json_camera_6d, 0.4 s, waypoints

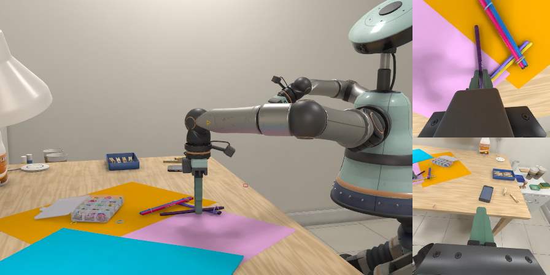R 168 -58 1740, -81 57 -13, -26 -16 95, 0. L -21 184 1254, 0 98 18, -11 -18 98, 7. Camera 417, 0 -98 -17
{"right": {"position": [0.168, -0.058, 1.740], "rotation": [-0.522, -0.805, -0.282, -0.265, -0.162, 0.951], "gripper": 0.000}, "left": {"position": [-0.021, 0.184, 1.254], "rotation": [-0.993, 0.019, -0.113, -0.114, -0.179, 0.977], "gripper": 0.007}}

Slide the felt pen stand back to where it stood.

{"right": {"position": [0.168, -0.058, 1.740], "rotation": [-0.522, -0.805, -0.282, -0.265, -0.162, 0.951], "gripper": 0.000}, "left": {"position": [-0.023, 0.184, 1.251], "rotation": [-0.975, 0.023, -0.220, -0.220, -0.173, 0.960], "gripper": 0.005}}
